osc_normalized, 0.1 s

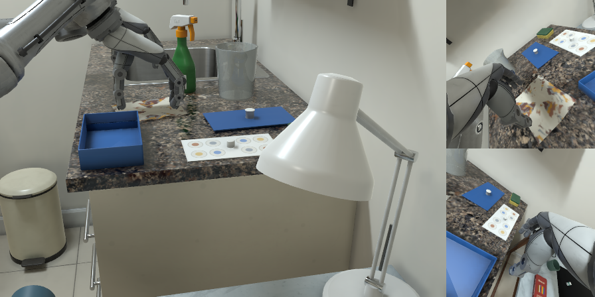R 653 -160 145, -1 3 -100, 99 13 0, 81, tips 11 2 134, 25 100 135, 6 100 135, -11 100 131. L 593 215 125, 1 -4 -100, -100 -8 -1, 81, tips 11 -3 134, 25 -100 135, 6 -100 135, -11 -100 131. Base. Camera 742 -1054 432, 6 91 -40, 100 -6 0

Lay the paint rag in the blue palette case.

[-0.006, 0.154, -0.021, 0.022, 0.010, 0.056, -0.25, 0.003, 0.020, 0.000, 0.000, -0.019, 0.002, 0.000, -0.027, 0.000, 0.000, -0.021, 0.000, 0.001, 0.043, -0.026, -0.023, -0.016, 0.047, -0.23, 0.003, -0.021, 0.000, 0.000, 0.025, 0.002, 0.000, 0.020, 0.000, 0.000, 0.021, 0.000, 0.000, 0.000, 0.000]
